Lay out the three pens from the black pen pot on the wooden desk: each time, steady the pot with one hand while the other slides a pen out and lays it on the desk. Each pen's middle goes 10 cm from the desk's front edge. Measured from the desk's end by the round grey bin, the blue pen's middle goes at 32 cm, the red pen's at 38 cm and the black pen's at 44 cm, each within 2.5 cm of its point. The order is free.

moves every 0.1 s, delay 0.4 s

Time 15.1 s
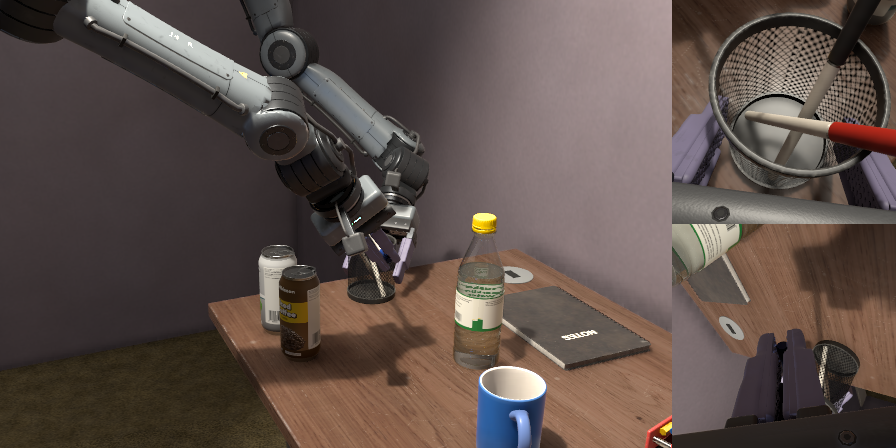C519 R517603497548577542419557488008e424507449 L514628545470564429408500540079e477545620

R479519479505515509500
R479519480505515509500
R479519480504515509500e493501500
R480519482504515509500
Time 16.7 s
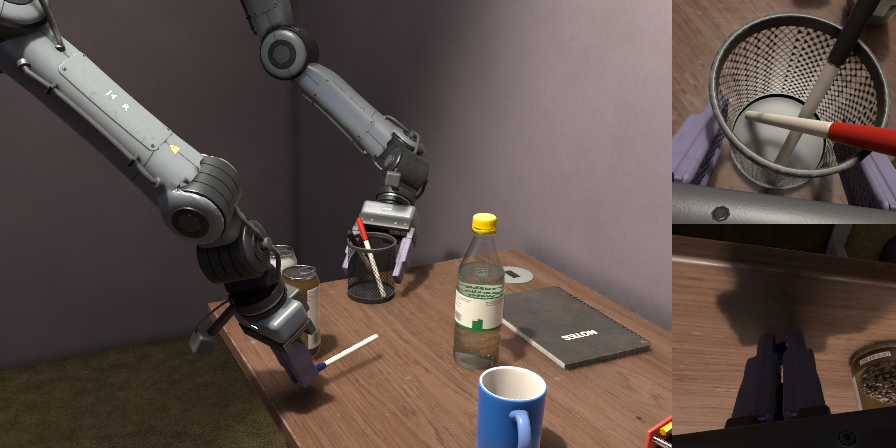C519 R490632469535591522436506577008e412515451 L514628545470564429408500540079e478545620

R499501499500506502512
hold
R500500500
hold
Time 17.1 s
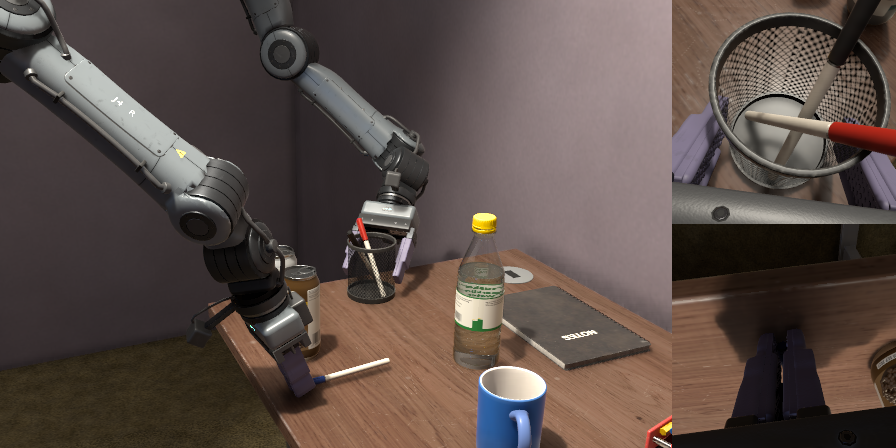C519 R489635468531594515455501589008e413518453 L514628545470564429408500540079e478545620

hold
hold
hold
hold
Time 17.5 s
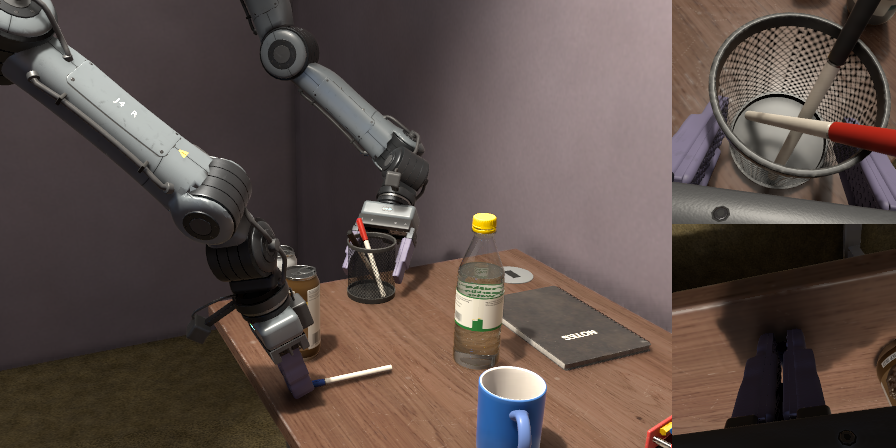C519 R488635468530595513460500592008e413518453 L514628545470564429408500540079e478545620

R501494501501497499500
R503486503503493497500
R512475507504489494500
R521467513506486492500e504485490
R529465520506484492500
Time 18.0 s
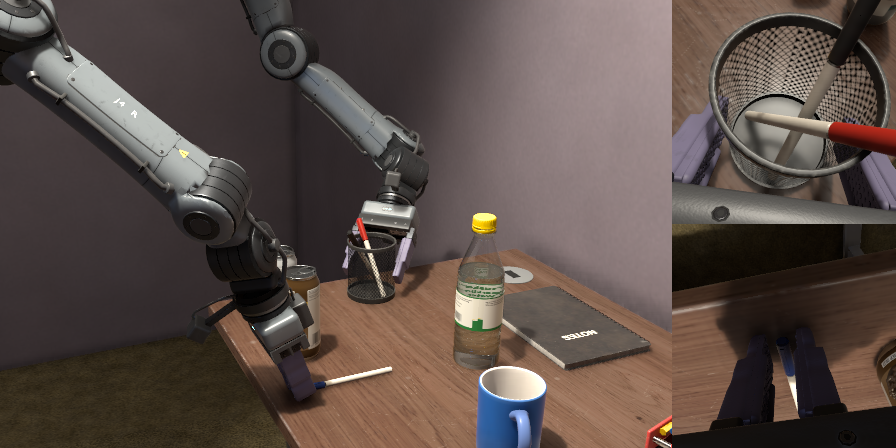C519 R488635468530594513460500591020e413518453 L514628545470564429408500540079e478545620

R533467527505484492500
R533471534504485491500
R529473538504486491500
R521476542503486491500
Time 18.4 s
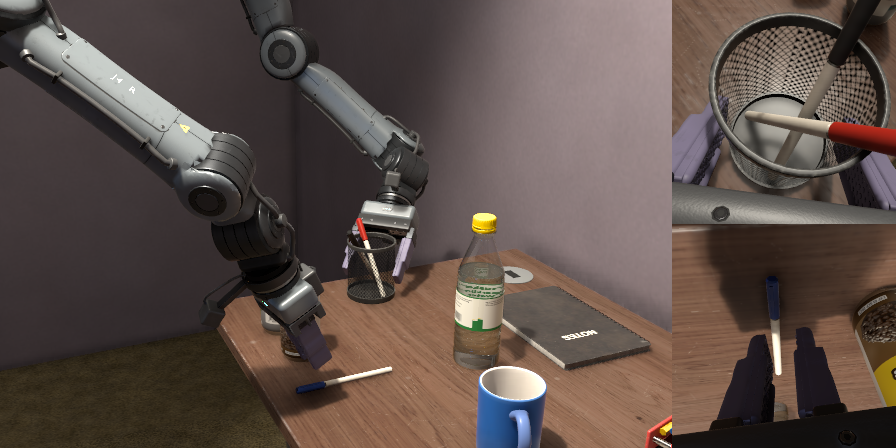C519 R495623472535590526444498583020e412513450 L514628545470564429408500540079e478545620

R515477545503486490500
R506480547502487491500
R499481548502487491500
R493482550502487490500
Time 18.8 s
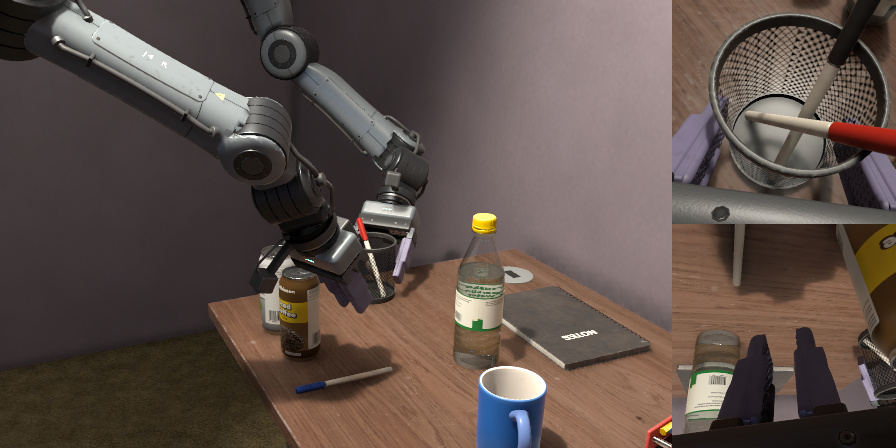C519 R508611487539583539427502568020e418512450 L514628545470564429408500540079e478545620

R489484551501487490500e496502500
R486486551500488490500e498503501
R487489549500488490500
R490495548499488491500
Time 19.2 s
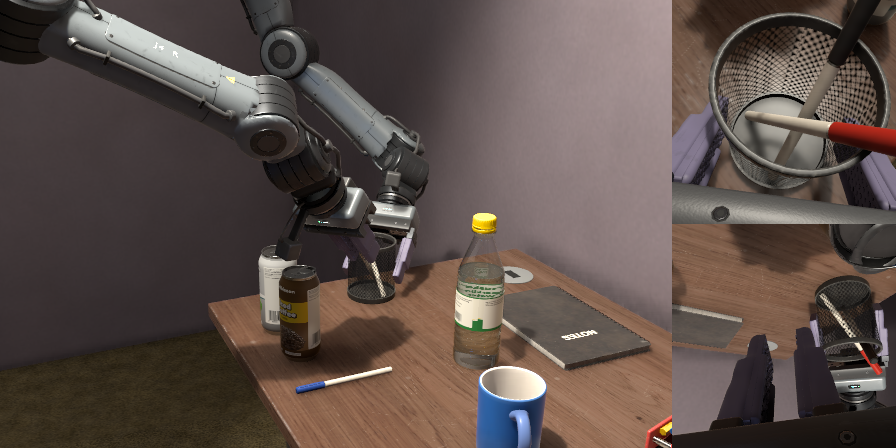C519 R510602509541576550415512552020e419513451 L514628545470564429408500540079e478545620

R495501546499488491500
R501507540499489490500
R505512531498489491500
R506511520498491493500
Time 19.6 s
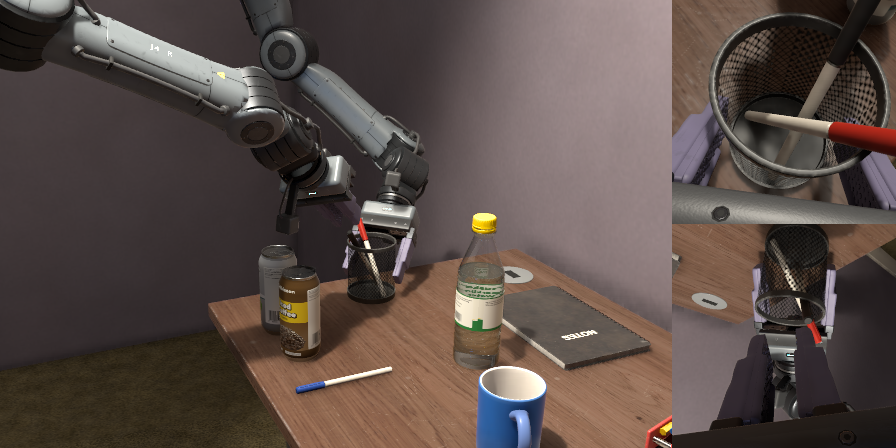C519 R504596530542570558410525535020e418514452 L514628545470564429408500540079e477545620

R506508511499494495500
R502505505499497497500
hold
R500500500500500500500
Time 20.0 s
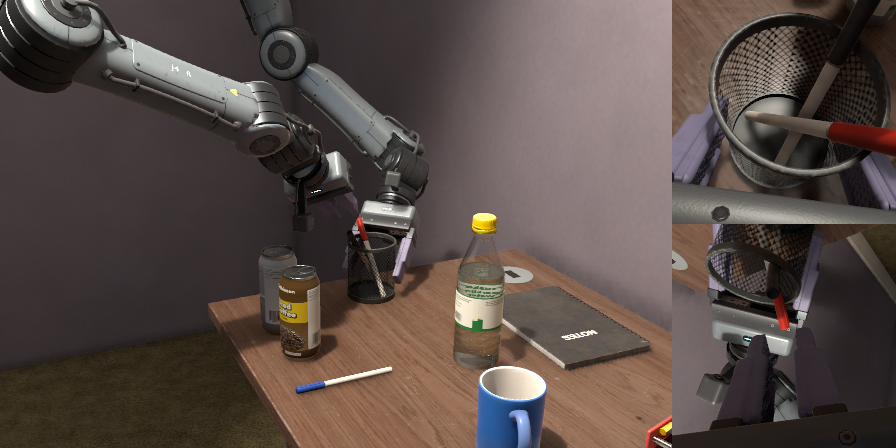C519 R504600547541566564409538519020e423521458 L514628545470564430408500540079e477545620

hold
R501501500
R504505505
R507510511
R509512514501500500500
R509512513
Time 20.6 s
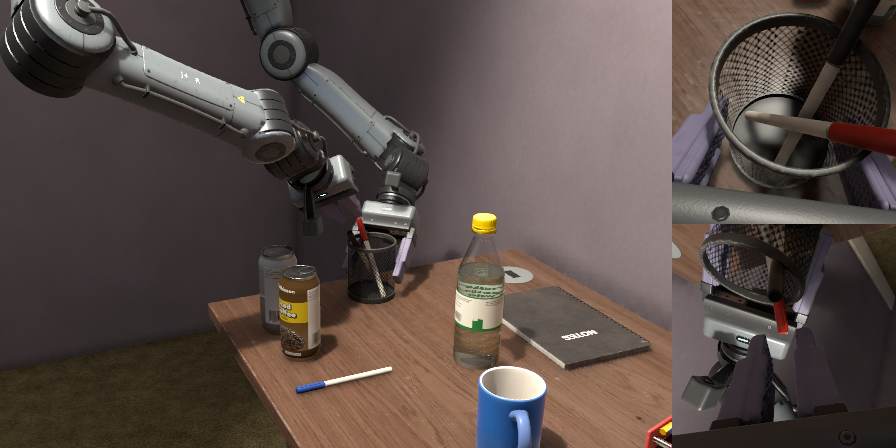C519 R505601549541565565410542515020e425523460 L514628545470564430408500540079e477545620

R506510509
R504506506500500501500
hold
R501500501
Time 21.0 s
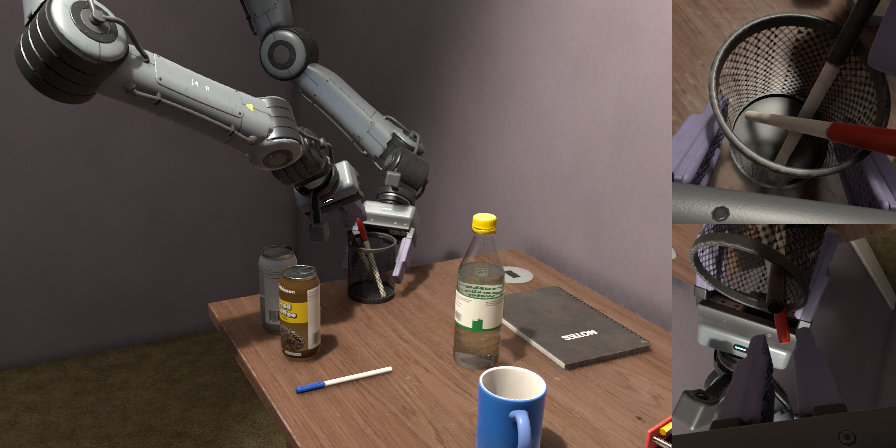C519 R508605553541564565410541515020e428526464 L514628545470564429408500540079e477545620

hold
R500500500500500500487
hold
hold
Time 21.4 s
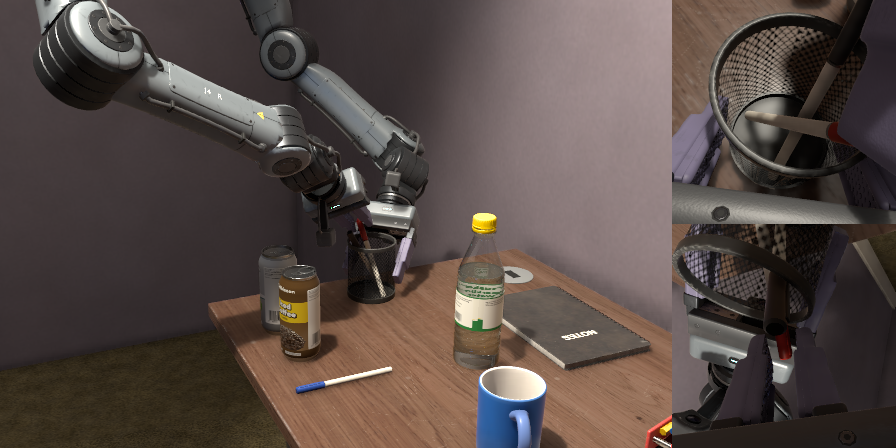C519 R510608556540564565410541515020e431528468 L514628545470564430408500540079e477545620

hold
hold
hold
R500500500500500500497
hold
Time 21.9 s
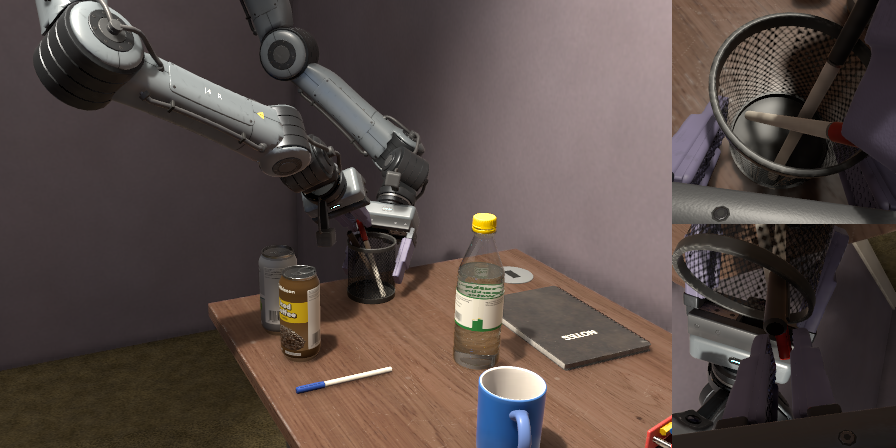C519 R510608556540564565410541515009e431528468 L514628545470564430408500540079e477545620

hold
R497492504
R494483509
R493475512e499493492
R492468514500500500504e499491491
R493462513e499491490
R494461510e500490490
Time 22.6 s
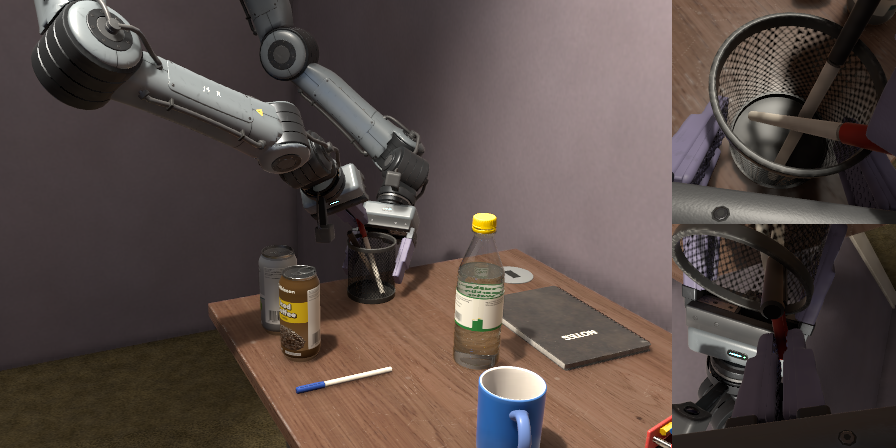C519 R509605557540564565410541515008e430527467 L514628545470564430408500540079e477545620

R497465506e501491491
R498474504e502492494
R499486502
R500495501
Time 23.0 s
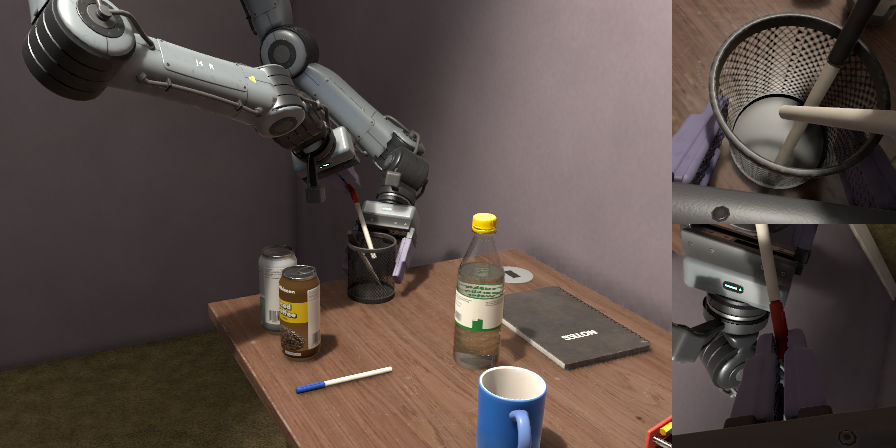C519 R506591562540564565410541515009e430524464 L514628545470564429408500540079e478545620

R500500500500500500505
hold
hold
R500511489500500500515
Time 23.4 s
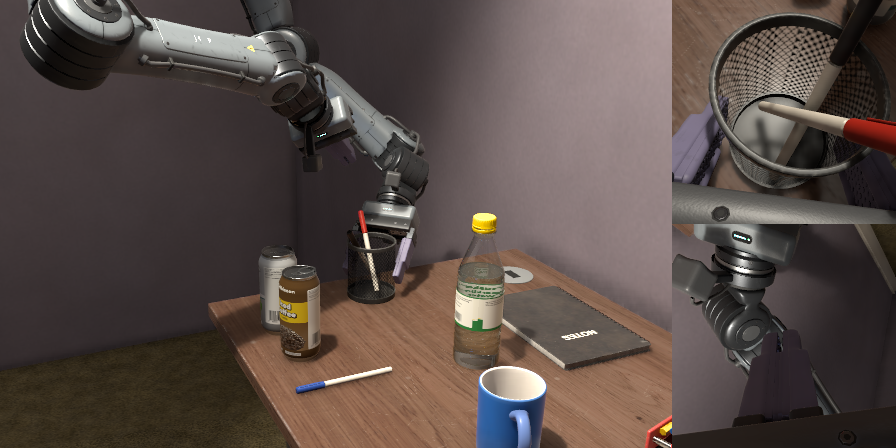C519 R505581564540564565410541515002e430521461 L514628545470564430408500540079e478545620

R499523478
R498531471
R498534469
R499528473
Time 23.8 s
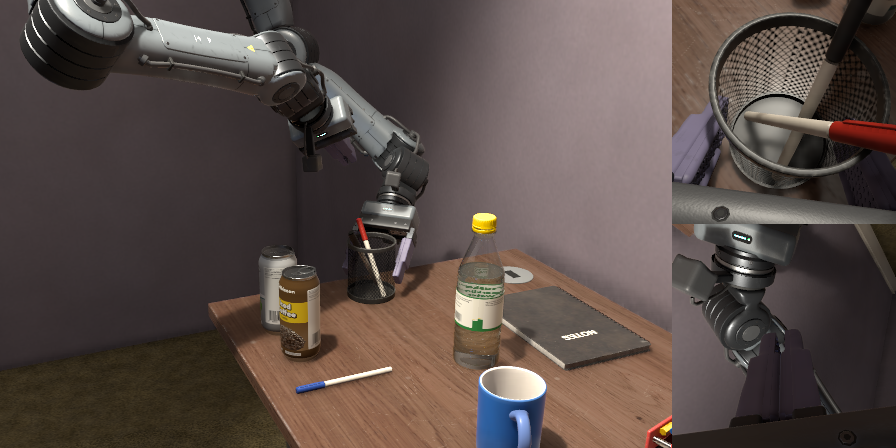C519 R505582563540564565410541515012e430521461 L514628545470564430408500540079e478545620

R498520481
R500510491
R500504497
hold
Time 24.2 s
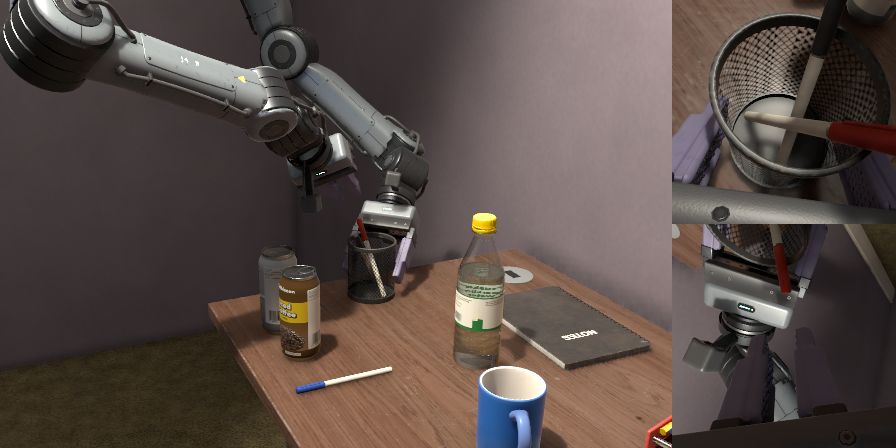C519 R505595551540565565410540515020e426521459 L514628545470564429408500540079e478545620

hold
R504506507
R509513514
R511517518500499500500
